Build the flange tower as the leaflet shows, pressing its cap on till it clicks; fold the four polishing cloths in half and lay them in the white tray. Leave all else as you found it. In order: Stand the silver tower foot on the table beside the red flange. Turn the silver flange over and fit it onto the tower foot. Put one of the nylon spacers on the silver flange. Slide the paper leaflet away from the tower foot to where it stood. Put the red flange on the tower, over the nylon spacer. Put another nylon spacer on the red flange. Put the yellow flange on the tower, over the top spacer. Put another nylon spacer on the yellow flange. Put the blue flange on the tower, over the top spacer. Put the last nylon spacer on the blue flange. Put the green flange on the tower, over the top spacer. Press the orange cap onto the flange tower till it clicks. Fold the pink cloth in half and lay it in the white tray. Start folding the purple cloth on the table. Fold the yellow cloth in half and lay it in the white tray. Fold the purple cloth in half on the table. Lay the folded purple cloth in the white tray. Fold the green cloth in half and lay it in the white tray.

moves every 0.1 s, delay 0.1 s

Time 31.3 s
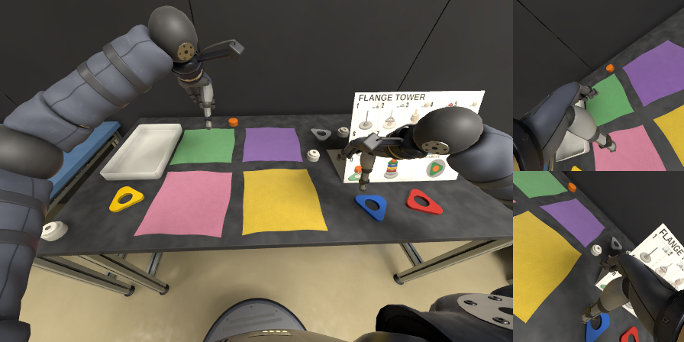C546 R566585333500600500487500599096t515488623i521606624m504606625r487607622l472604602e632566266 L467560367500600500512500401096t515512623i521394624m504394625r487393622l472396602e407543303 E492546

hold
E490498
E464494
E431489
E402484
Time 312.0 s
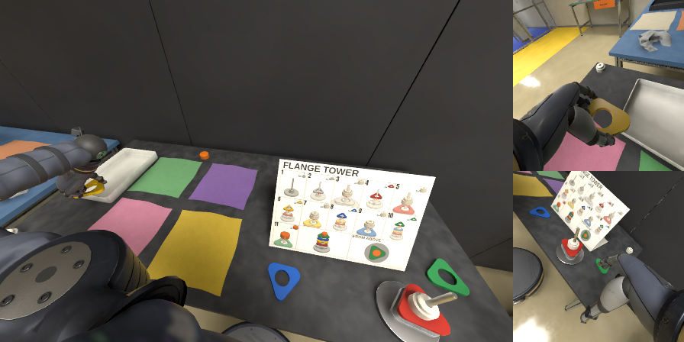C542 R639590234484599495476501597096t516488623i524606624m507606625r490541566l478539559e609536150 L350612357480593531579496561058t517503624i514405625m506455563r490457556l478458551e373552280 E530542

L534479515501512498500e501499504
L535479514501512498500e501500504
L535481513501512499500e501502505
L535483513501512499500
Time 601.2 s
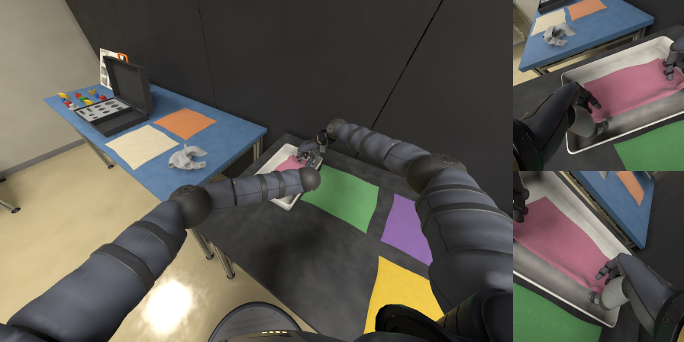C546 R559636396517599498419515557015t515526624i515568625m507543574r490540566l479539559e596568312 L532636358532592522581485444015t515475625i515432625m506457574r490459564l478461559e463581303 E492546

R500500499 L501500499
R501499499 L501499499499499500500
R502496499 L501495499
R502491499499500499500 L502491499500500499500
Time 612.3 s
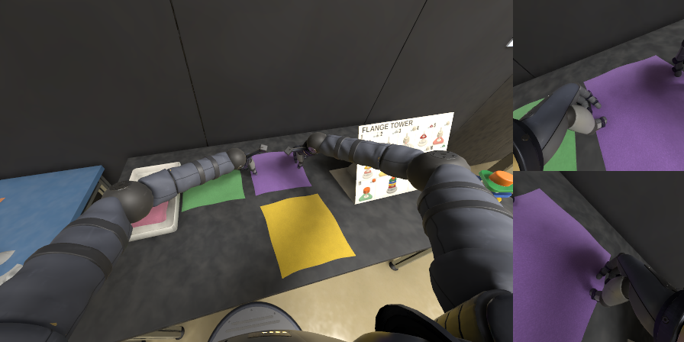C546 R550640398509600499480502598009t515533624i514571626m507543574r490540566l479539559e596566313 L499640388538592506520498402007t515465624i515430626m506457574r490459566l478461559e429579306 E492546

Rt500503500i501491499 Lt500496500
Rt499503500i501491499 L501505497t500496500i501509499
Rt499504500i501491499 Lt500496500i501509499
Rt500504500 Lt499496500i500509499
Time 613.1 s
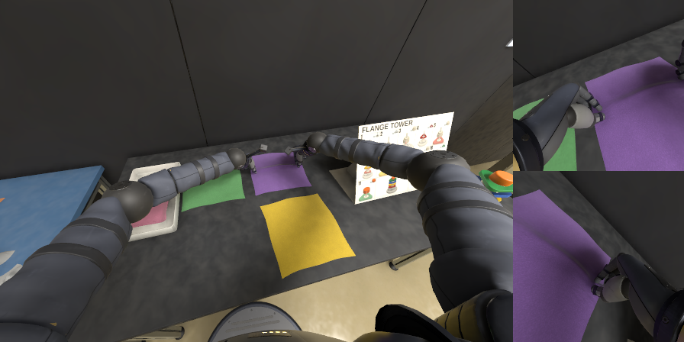C546 R550640398509600499480503598000t515540625i515560627m507543574r490540566l479539559e596566313 L499640388538592506520498402000t515456625i515437627m506457574r490459566l478461559e429579306 E492546

Ri501495499 Li501511498
Rt500507499 Li501512497
Rt501507497i502488497 Lt500497499i501509498
Rt501516495i503479494m500500498r500501498l500500498 Lt501489496i502514495m500501499r500500499l501500499
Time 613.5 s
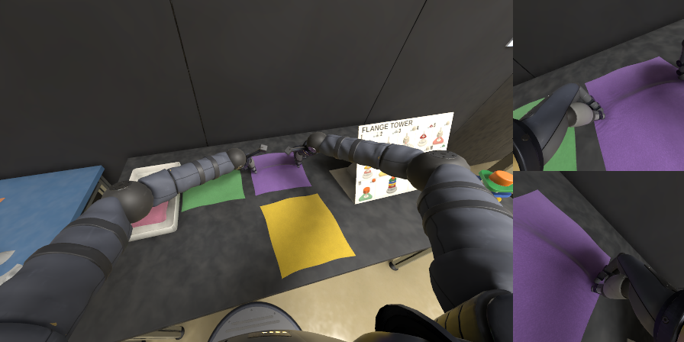C546 R550640398509600499480503598000t515542626i515560627m507543574r490540566l479539559e596566313 L499640388538592506520498402000t515455625i516443627m506456574r490459566l478461559e429579306 E492546

Rt502523491i505472490m500500497r500500497l501500497 Lt502482493i504521492m500500497r500500497l501500497
Ri505475490m500500497 L501505498t503478491i505526489
Rt502521491m500500497r500500497l501501497 Lm500500497r500500497
Rt503523491i505476489m500500497r500500497 Lt503479491m500500497r500500497l501499498
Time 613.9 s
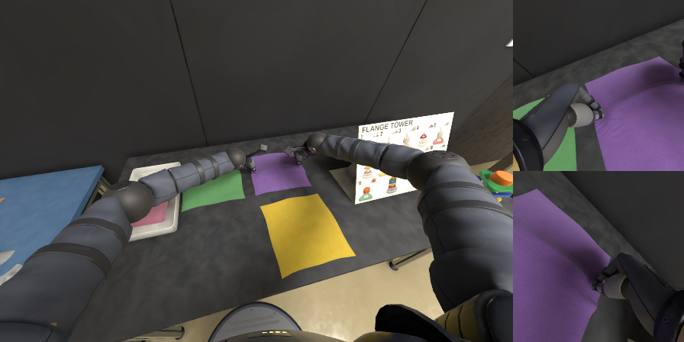C546 R551640398509600499480503598000t515545625i516554626m507543571r490540563l479539557e596566313 L499640388538592505520497402000t515453624i516444627m506456572r490459563l479461557e429579305 E492546

Rm500500497l500500498 Lm500500497l501499498
Rm500500497r500500497l500500498 Lm500500497r500500497l500499498
Rm500500497l500500498 Lm500500497l500500498
Rm500500497r500501497l500501498 Lm500500497r500499497l500500498
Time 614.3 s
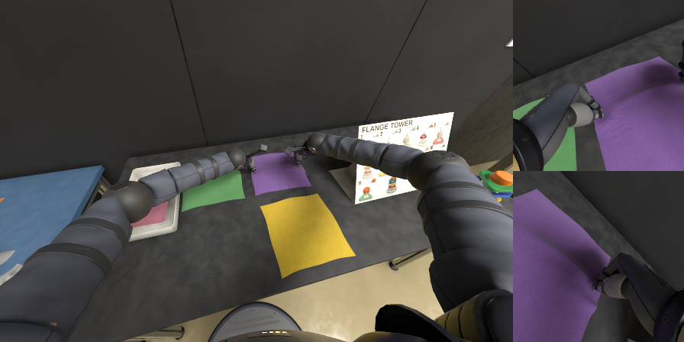C546 R551640398509600499480503598000t514545625i516554626m507544568r490540560l479540554e596566313 L499640388538592505520498402000t514452624i516444627m506455569r490459560l479460554e429579306 E492546

Rm500500497l500501498 Lm500500497l500499498
Rm500500497 Lm500500497r500499498
Rr499501499l500501499 Lm500500497l500499499
R500500499m500501498l500501499 L501503498m500500497r499499499l500499499
R500497499r500501499 L501499498
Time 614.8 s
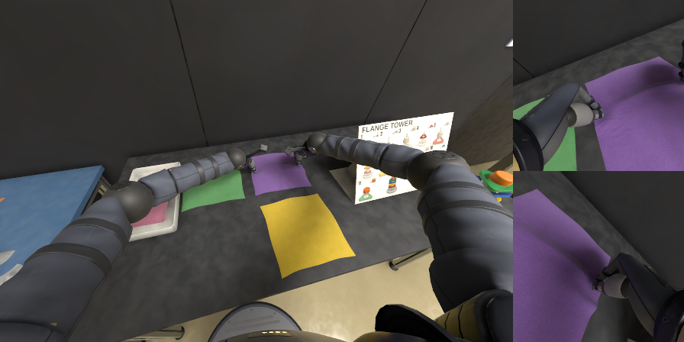C546 R551640398509600499480503598000t514545625i516554626m507544564r490541557l478541551e596566313 L499640388538592505520497402000t514452624i516444627m506455565r490458557l478459552e429579306 E492546

R501493500t503518493i504479492r500501500 L501496498t502484493i504522491m500500499
R501490500t501500499i501496498m500500502r500500503l500500502 L500492499t501502499i501505497m500500502r500501503l500500502
R500492498t502484500i499518501m500498507r500499508l501498506 L500492498500501501500t501520501i500486499m500501507r500501504l501502504
R500495498t501475499i499523500m500498509l501498507 L500495498t501527500i498476500m500501509r500502508l501502505
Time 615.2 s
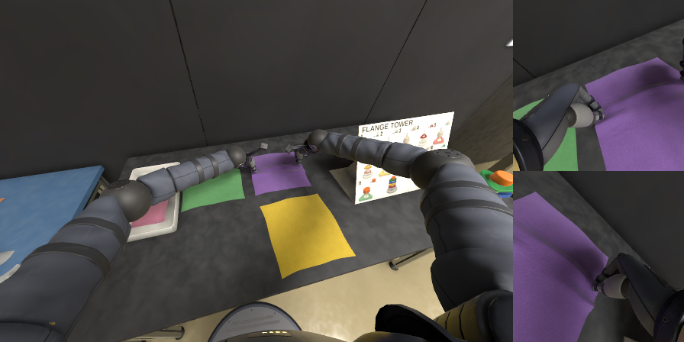C546 R551637397509600498480503598000t514542625i516553626m507545564r490542558l478542552e597564312 L499638387537593505520497402000t515455625i516445626m506455565r490459558l478458552e428579305 E492546

R500497498i499522500m500499508r500500504 L500498498i499480500m500501507l500501503
R501498499501500500500t499484499i499511498m500500505r500500502l500499503 L500498499t500515499m500501504
R501498498r500500502 L501498498m500500502r500500502l500500502
R500498498i500501499 L501498498m500500501
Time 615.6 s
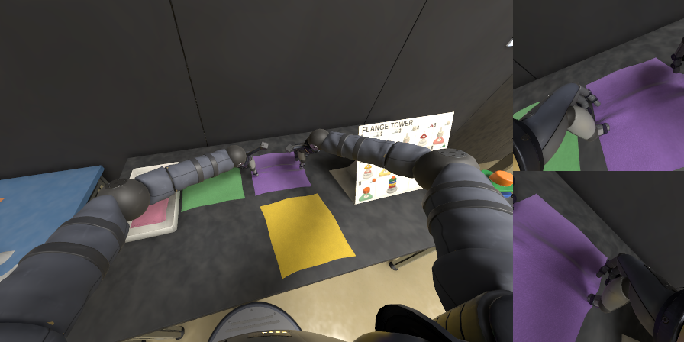C546 R551636397510600499480503598025t515519624i515576626m507543574r490541564l479539559e598564312 L499637386537593504519497402026t515481624i515424626m506457574r490460565l478460556e428578306 E492546

R500498498 L501498498
R500498498 L500498498501500500500l500500501
R500498498r500499500 L500498498
R500498498501500501500 L500499497l501500501
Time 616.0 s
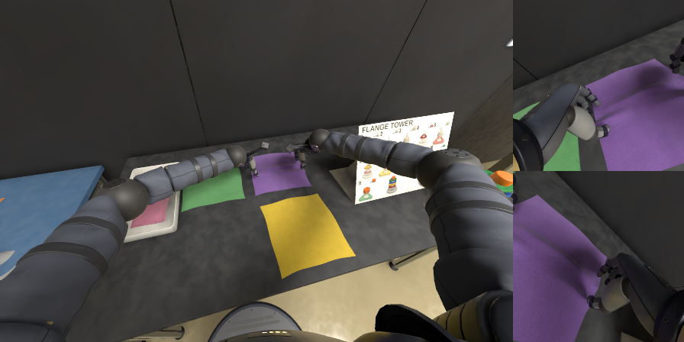C546 R551635396509600499480503598027t515517624i515576625m507543574r490541566l479539559e599563311 L500636386537593505519498402027t515482624i515424625m506456574r490460566l478460558e427578305 E492546

R501498498 L501498498
R501499498
L500499499l500501501
hold
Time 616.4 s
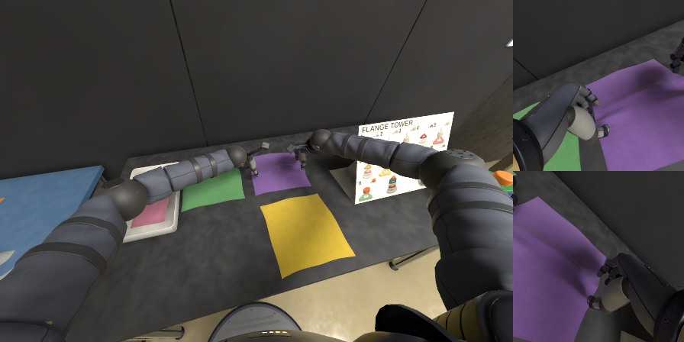C546 R551635395509600500480502598027t515517624i515576625m507543574r490540566l479539559e600563311 L500635385537593505519498402028t515483624i515424625m506456574r490460566l479460559e426577305 E492546

hold
L500500500
hold
R500501500 L500502500
R500504500500501500500 L500504501500501500500
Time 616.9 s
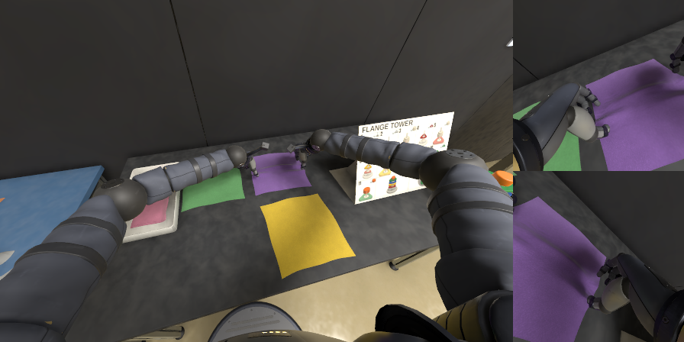C546 R551635395509600500480502598027t515517624i515576625m507543574r490540566l479539559e600563310 L500635385537593505519498402028t515483624i515424625m506456574r490460566l478461560e426577305 E492546

R500507499 L500506502501502500500
R500508499500501500500 L500507502
R500508499 L500507501501501500500
R500507499501501499500 L500506501501501500500
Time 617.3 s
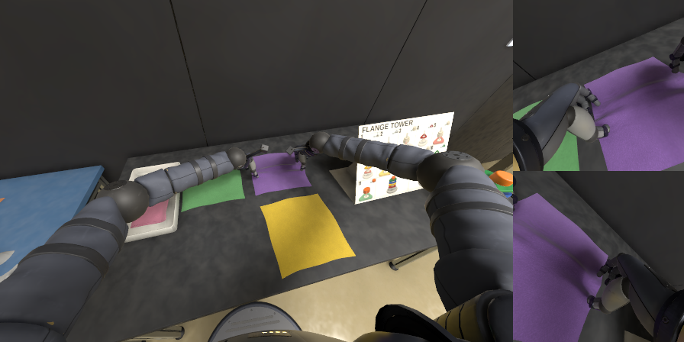C546 R551638395509600500482502598027t515517624i515576625m507543574r490540566l479539559e600565311 L500638386537593505517499402028t515483624i515424625m506456574r490460566l478461560e427579305 E492546

R500505499 L500505501
R500503499500501500500
R500501500
hold
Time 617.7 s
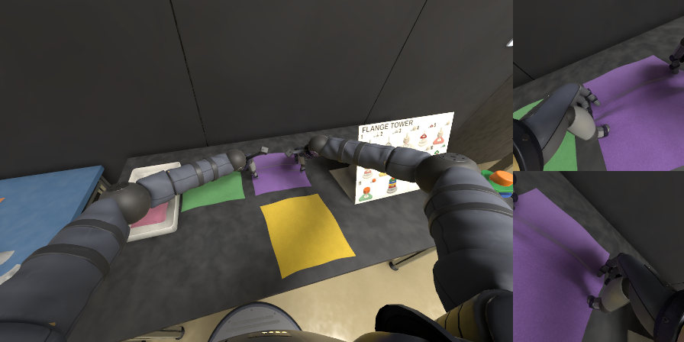C546 R551640395509600500483501599027t515517624i515576625m507543574r490540566l479539559e599566311 L500640386537593506517499401028t515483624i515424625m506456574r490460566l478461560e427580305 E492546

L500500500
L500501500
R500501500 L500502500
R500502500 L500503500
L500504500
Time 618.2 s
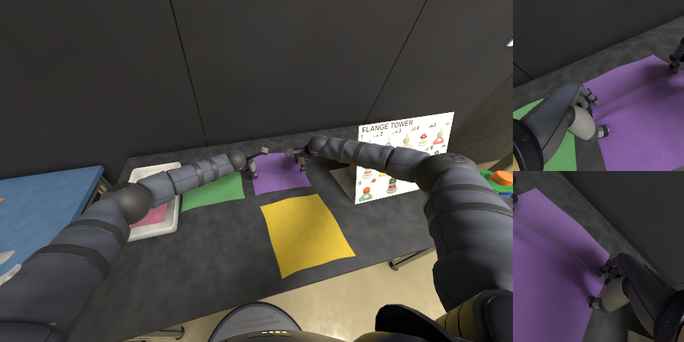C546 R551640395509600500483501599027t515517624i515576625m507543574r490540566l479539559e599566311 L500640386537593506517499401027t515483624i515424625m506456574r490460566l478461560e428580305 E492546

R500501500
R500502500 L500505499
R500503500
Li499500500
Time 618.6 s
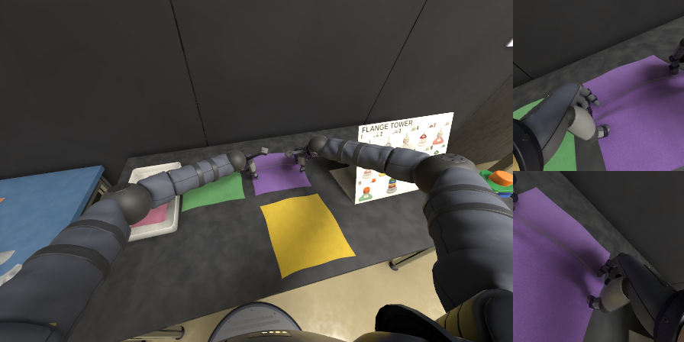C546 R551640395509600501483501599027t515517624i515576625m507543574r490540566l479539559e599566311 L500640386537593506517500401027t515482624i515424625m506456574r490460566l478461560e428580305 E492546

R500503500 Lt499501501i499500500
hold
R500504501
hold
R500504500 L500505501
Lt499502500
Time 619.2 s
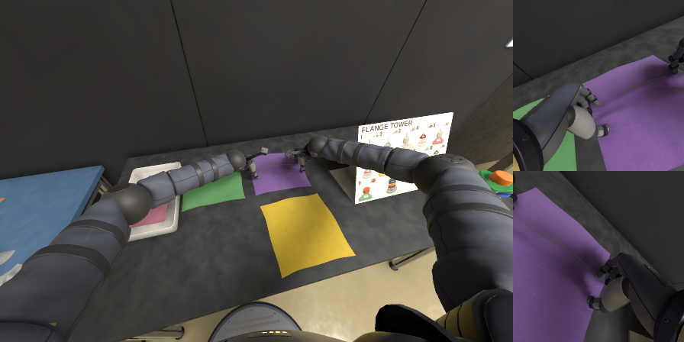C546 R551640395509600501483500599028t515517624i515576625m507543574r490540566l479539559e599567311 L500640387537593506516499401027t515481625i515423625m506456574r490460566l478461560e428580305 E492546

Lt499502500
L500505500
Rt501501501 Lt499502500
hold
Ri500501501
R500503500 L500504500t499503500
Rt501500500
Rt500506500i500494500 Lt500496500i501505500
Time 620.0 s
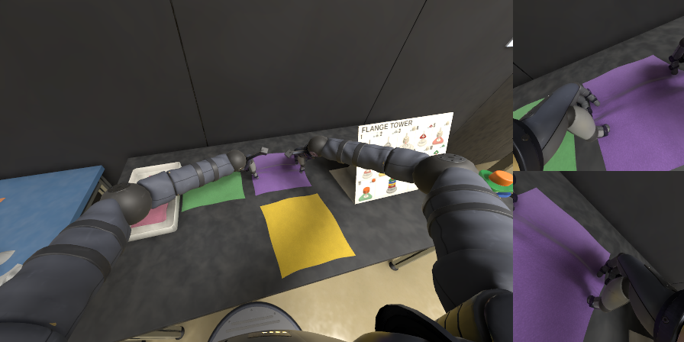C546 R551640395509600501483501599027t515518625i515576626m507543574r490540566l479539559e599566311 L500640387537593506517499401027t515482624i515424625m506456574r490460566l478461560e428580305 E492546

R501503500i500494500 Li500505500
Ri500493499 Lt500495500
R501503500t500507499i500492499 Lt500495500i500505500
Rt500507499i500493499 Lt500494500i500505500
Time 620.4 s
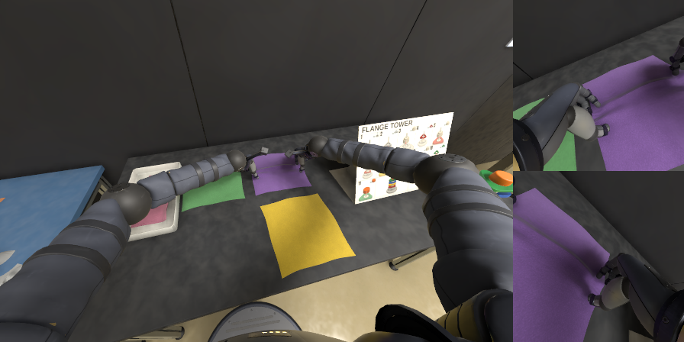C546 R551640395509600501483501599021t515521625i515571626m507543574r490540566l479539559e599566311 L500640386537593506516499401025t515481625i515427626m506456574r490460566l478461560e428580305 E492546

Ri500495500 L499503501i500506500
Ri500495500 Lt500494500i500506500
Rt501505500 Lt500493500i500506500
Rt501505500i501494500 Lt499493499i500507499
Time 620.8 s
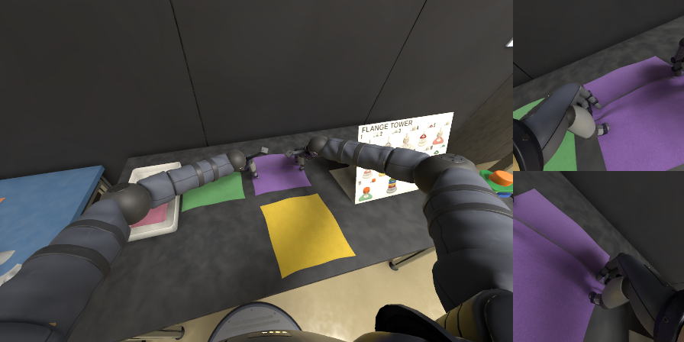C546 R551640395509600501483501599014t515526624i515567626m507543574r490540566l479539559e599566311 L500640386537593506516499401020t515479625i515431626m506456574r490460566l478461560e428580305 E492546

Ri501494500 Lt499492499i500508499
Rt500506500i501493500 Lt499491499i500507500
Rt500505500i501492500
Rt500505500i501491499 Li501505500
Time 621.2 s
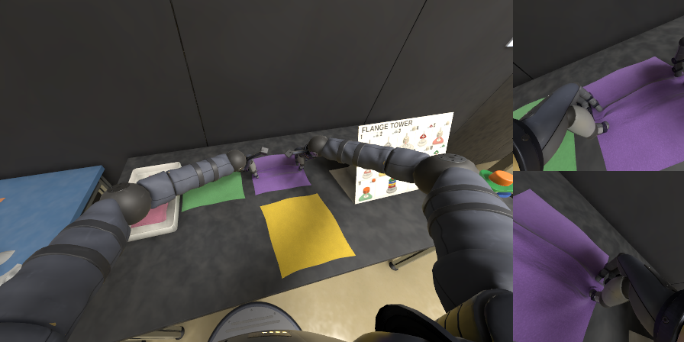C546 R551640395509600501483501599008t515531625i515565627m507543574r490540566l479539559e599566311 L500640386537593505516499401013t515476625i515439626m506456574r490460566l478461560e428580305 E492546

Rt500506500i502489499 Lt499492499i501507499
Rt500506499i502488498 L500504501i501507499
R501503499t499506499i501489498 Lt500492499i501506499
Rt499506499i501490498 L499504501t500492499i501505500
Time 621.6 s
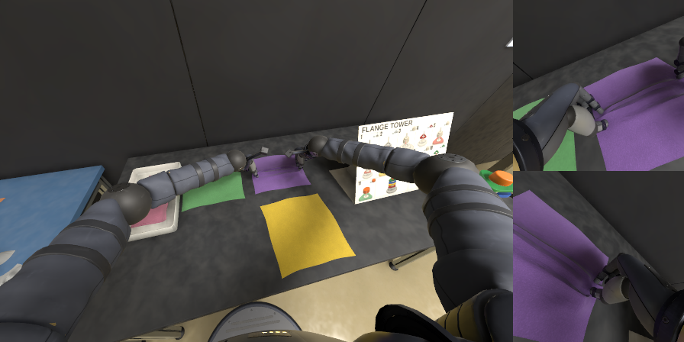C546 R551640395509600501483501599000t515536625i516557627m507543574r490540566l479539559e599566311 L500640386537593506516499401006t515472625i516446625m506456574r490460566l478461560e428580305 E492546

Lt500497499
R501503501t500506500i501494499 Li500505499
Rt500507498i501494498 Lt499495499i500502499
Rt501515495i502486495m500500497r500501498l500501498 Lt500487497i501508497m500500499r500500499l500500499
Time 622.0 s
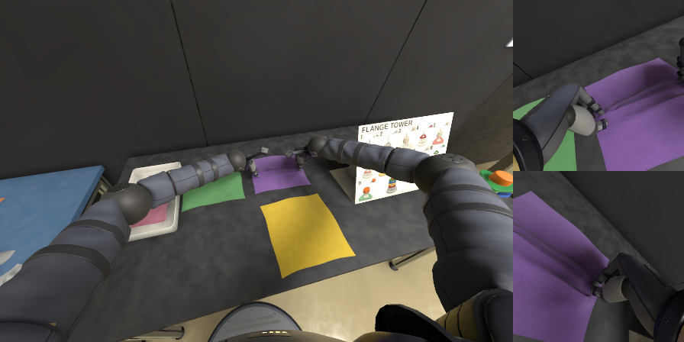C546 R551640395509600501483501599000t515537626i517553626m507543574r490540566l479539559e599566311 L500640386537593505517499401003t516471625i517450625m506456574r490460566l478461560e428580305 E492546

R501503501t502522491i504478491r500500497l501500497 L500504501t501480494i503514494m500500497r500500497l501500497
Rt502523491i504477490m500500497l501501497 Lt501476492i503517492
Ri504478490m500500497r500500497l501501498 L499504502m500500497r500500497l501499497
Rt502525490m500500497r500500497l501501498 Lm500500497r500500497l501499497
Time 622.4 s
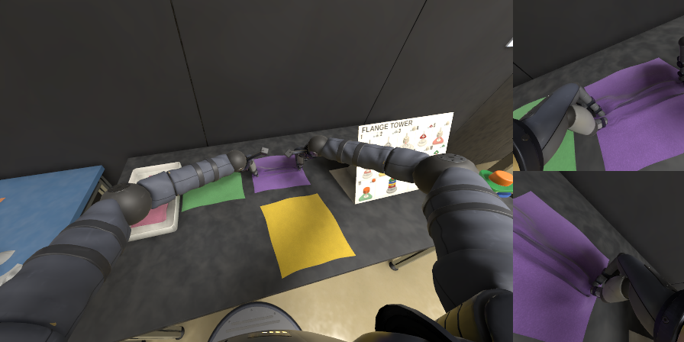C546 R551640395509600501483501599000t515536625i517551625m507543571r490540563l479540556e599566311 L500640386537593505516499401000t516468624i518453624m506456571r490460563l479461557e428581305 E492546

Rm500500497l500500498 Lm500500497
Rm500500497r500500497l500500498 Li503516492m500500497r500500497l500500498
Rm500500497l500500498 L499505501m500500497r500499497l500500498
Rm500500497r500501497l500501498 Lm500500497l500500498
